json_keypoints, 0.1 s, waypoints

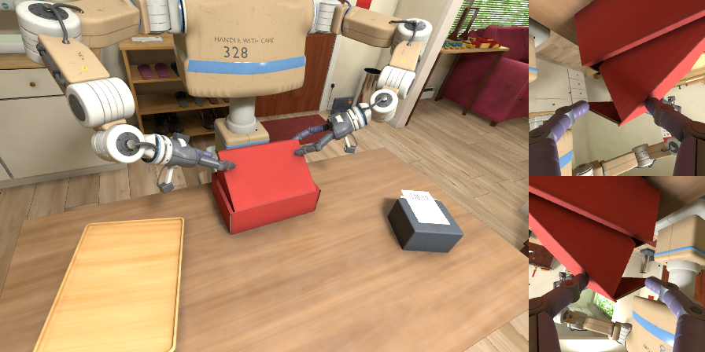R 392 -203 957, -28 81 -51, -89 -42 -18, 65, tips 0 -41 146, 0 41 147. L 388 20 957, -25 -82 -52, 90 -39 18, 65, tips 0 41 146, 0 -40 147. Base. Camera 908 -340 1353, -68 36 -64, 39 92 9
{"right": {"points": [425.0, -300.2, 1018.7, 429.9, -184.8, 965.0, 353.9, -220.2, 949.6], "thumb": [0.0, -40.9, 146.1], "index": [0.0, 41.0, 146.8]}, "left": {"points": [418.4, 118.7, 1019.3, 426.7, 3.8, 965.0, 349.8, 37.1, 949.5], "thumb": [0.0, 41.4, 146.1], "index": [0.0, -40.5, 146.7]}, "base": [0.0, 0.0, 0.000]}

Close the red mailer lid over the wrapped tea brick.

{"right": {"points": [432.3, -299.6, 1013.8, 430.8, -183.1, 962.6, 352.4, -215.4, 961.6], "index": [0.0, 41.6, 146.8]}, "left": {"points": [424.0, 119.4, 1014.0, 426.8, 2.8, 962.8, 346.9, 32.7, 961.5], "thumb": [0.0, 41.8, 146.1], "index": [0.0, -40.9, 146.8]}, "base": [0.3, 0.0, 0.000]}
